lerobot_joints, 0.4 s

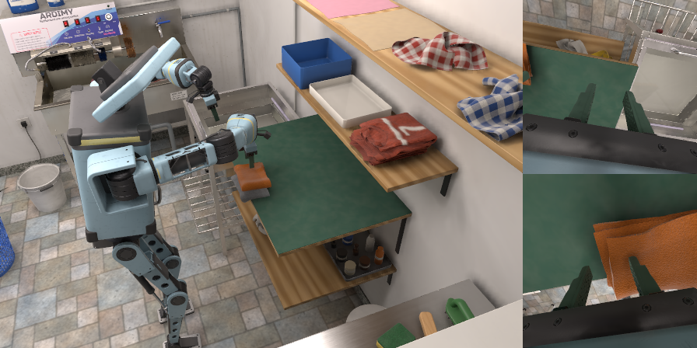R joints 100 -7 -111 60 -78 69 65, 490 87 951, 1 6 -100, 0 -100 -6, 56. L joints 91 69 -77 122 -99 90 52, 406 325 1063, 19 0 -98, 1 100 0, 42. Torso joints 509. Base. Camera 157 -1357 2092, 20 75 -64, 95 -30 -5
{"right_j1.pos": 100.3, "right_j2.pos": -7.4, "right_j3.pos": -110.6, "right_j4.pos": 59.7, "right_j5.pos": -77.6, "right_j6.pos": 69.2, "right_j7.pos": 64.9, "right_grip.pos": 51, "left_j1.pos": 90.9, "left_j2.pos": 68.6, "left_j3.pos": -76.8, "left_j4.pos": 122.2, "left_j5.pos": -98.6, "left_j6.pos": 89.5, "left_j7.pos": 52.5, "left_grip.pos": 38, "t1.pos": 509.1, "forward.pos": 0.0, "left.pos": 0.0, "turn_left.pos": 0.0}

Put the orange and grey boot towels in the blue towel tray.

{"right_j1.pos": 99.5, "right_j2.pos": -11.1, "right_j3.pos": -110.1, "right_j4.pos": 54.9, "right_j5.pos": -77.2, "right_j6.pos": 70.2, "right_j7.pos": 63.9, "right_grip.pos": 51, "left_j1.pos": 90.9, "left_j2.pos": 68.6, "left_j3.pos": -76.8, "left_j4.pos": 122.2, "left_j5.pos": -98.6, "left_j6.pos": 89.5, "left_j7.pos": 52.5, "left_grip.pos": 38, "t1.pos": 509.1, "forward.pos": -0.1, "left.pos": 0.0, "turn_left.pos": 0.0}
